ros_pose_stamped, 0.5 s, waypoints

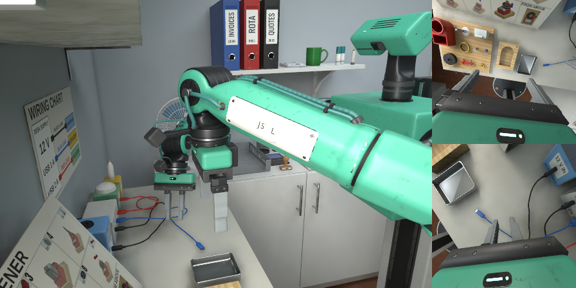R 671 -86 79, 12 31 -94, 93 -36 0, 25. L 622 213 257, 0 0 -100, 0 -100 0, 110. Base. Camera 720 684 523, -21 -93 -29, -97 23 -3
right_pose: {position: {x: 0.6709, y: -0.0855, z: 0.0789}, orientation: {x: -0.814, y: -0.556, z: -0.140, w: 0.097}}
right_gripper: {position: 0.0249}
left_pose: {position: {x: 0.6222, y: 0.2130, z: 0.2573}, orientation: {x: 1.000, y: 0.001, z: -0.001, w: 0.000}}
left_gripper: {position: 0.1100}
base: {forward: 0.0000, left: 0.0000, turn_left: 0.000}

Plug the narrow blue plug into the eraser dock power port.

right_pose: {position: {x: 0.6183, y: -0.0409, z: 0.0641}, orientation: {x: -0.598, y: -0.772, z: -0.136, w: 0.167}}
left_pose: {position: {x: 0.6221, y: 0.2131, z: 0.2573}, orientation: {x: 1.000, y: 0.001, z: -0.001, w: 0.000}}
base: {forward: 0.0001, left: 0.0000, turn_left: 0.000}
